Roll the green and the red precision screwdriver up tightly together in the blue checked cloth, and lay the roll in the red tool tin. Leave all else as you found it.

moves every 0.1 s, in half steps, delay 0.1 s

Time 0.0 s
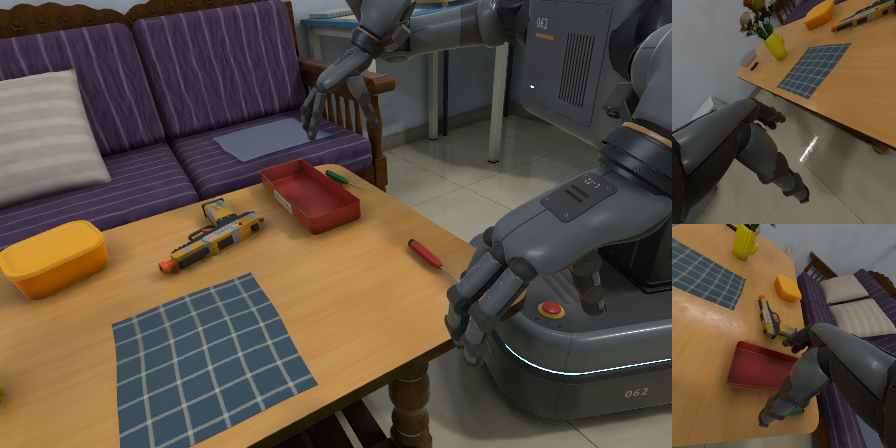C530 R495560440501600500401501489096t517487622i529606624m506607625r482607621e531537528 L533566317500600500599500510096t517513622i529394624m506393625r482393621e639557321

hold
L475506511500496500500
L435514528500490500500
L410518539500486500500
L404520544498486501500
L404520544498486501500
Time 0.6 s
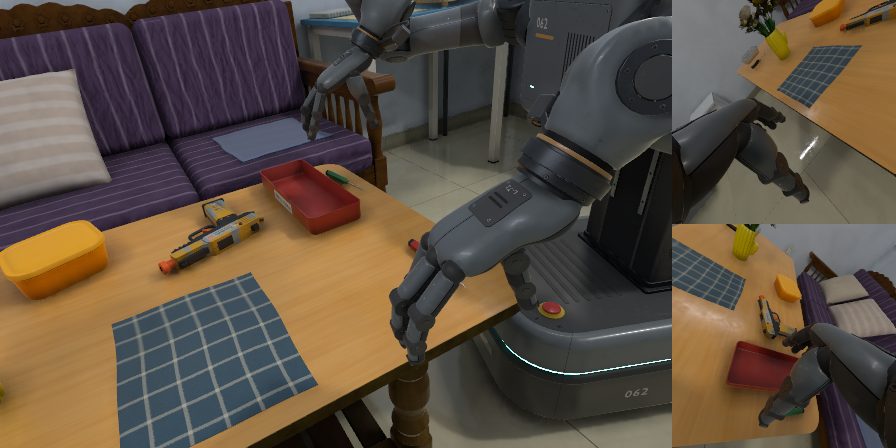C530 R495561440501600501401501489096t517487622i529606624m506607625r482607621e531537528 L519569323501600500598499518096t517513622i529394623m506393625r482393621e630552316

L403520543500486503500
L403520543500484503500
L404520541500484503500e397492498
L404520541500484503500e391526513
L404522544503486503500
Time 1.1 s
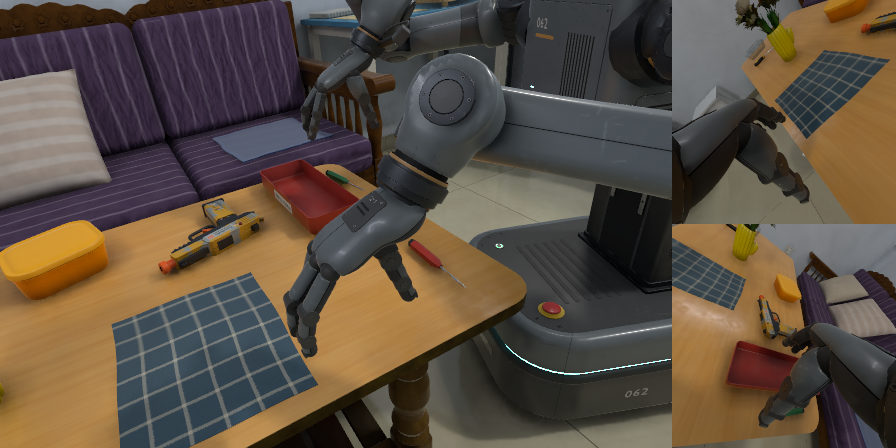C530 R495560440501600501401501489096t517487622i529606624m506607625r482607621e531537528 L494575334501600499595499531096t517513622i529394623m506393625r482393621e605542311

L402522545501486502500
L402520545500486503500
L402520545500486503500
L404522547500486503500
L404522547498484501500
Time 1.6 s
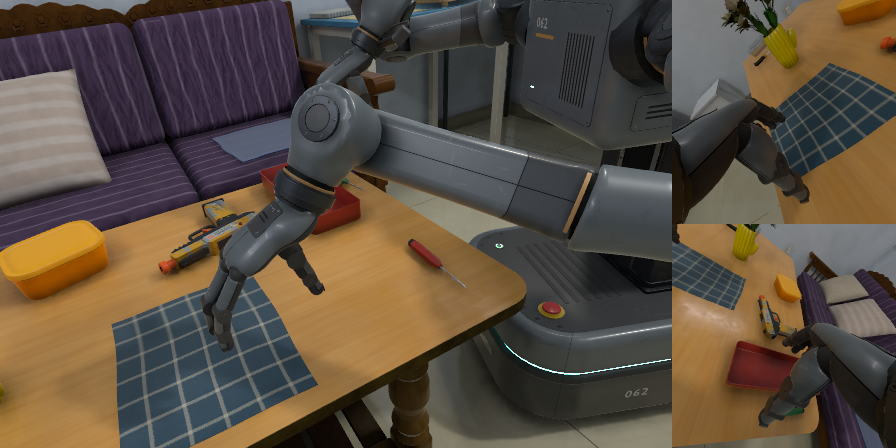C530 R495560440501600501401501489096t517487622i529606624m506607625r482607621e531537528 L468580345501600500590499544096t517513622i529394623m506393625r482393621e576552321

L404522544498484501500
L404524544500486503500
L407526544500486503500
L432520534500490503500
L469508519
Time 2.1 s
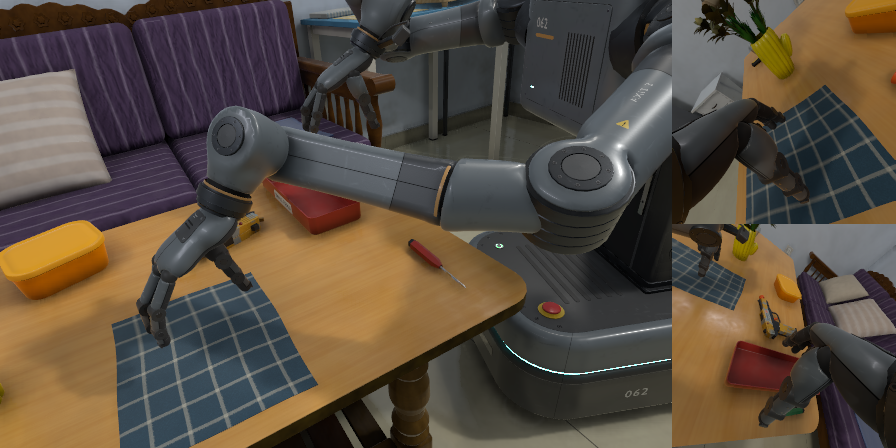C530 R495561440501600501401501489096t517487622i529606624m506607625r482607621e531537528 L443587356501600500583499556096t517513622i529394623m506393625r482393621e552553341

hold
hold
L500504500500500500500
L499520498
L497536500
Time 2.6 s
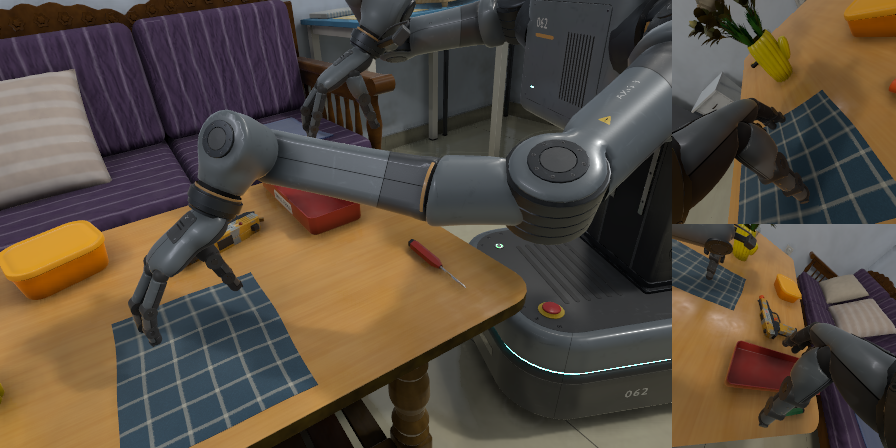C530 R495561440501600500401501489096t517487622i529606624m506607625r482607621e531537528 L441588357500600500583500556096t517513622i529394623m506393625r482393621e549552345

L497542500
L497538500500498500500
L497530500e500504503
L499524498
L499518498
